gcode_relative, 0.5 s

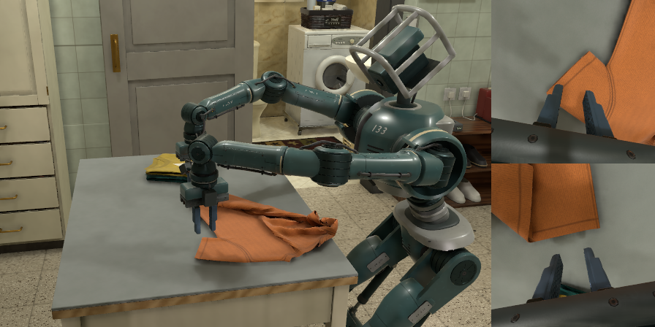R 603 -166 59, -1 0 -100, 97 24 -1, 31. L 617 167 67, 0 -1 -100, -97 -24 0, 29. Base. Camera 755 1383 709, -18 -92 -36, -98 19 1

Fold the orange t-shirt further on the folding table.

M100 (base) 32.2 41.2 0.0
